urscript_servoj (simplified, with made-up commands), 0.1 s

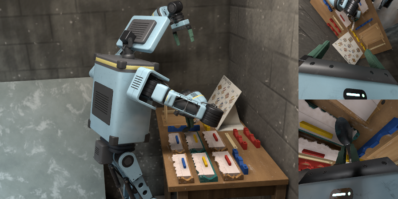R joints 68 49 -78 135 52 -90 69, 343 -175 89, 24 5 -97, -22 98 0, 15. L joints 142 -1 -74 61 118 -103 83, 383 -82 589, 14 -25 -96, -13 96 -26, 110. Torso joints 500. Base. Camera -819 -1577 877, 50 81 -32, 84 -54 -5
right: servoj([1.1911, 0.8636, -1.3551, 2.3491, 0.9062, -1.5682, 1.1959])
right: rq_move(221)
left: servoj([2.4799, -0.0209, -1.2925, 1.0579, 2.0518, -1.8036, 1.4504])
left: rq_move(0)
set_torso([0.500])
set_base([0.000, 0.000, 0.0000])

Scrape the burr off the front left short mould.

right: servoj([1.2069, 0.8028, -1.4074, 2.3816, 0.8699, -1.5570, 1.1342])
right: rq_move(255)
left: servoj([2.4762, -0.0198, -1.2935, 1.0600, 2.0516, -1.8017, 1.4504])
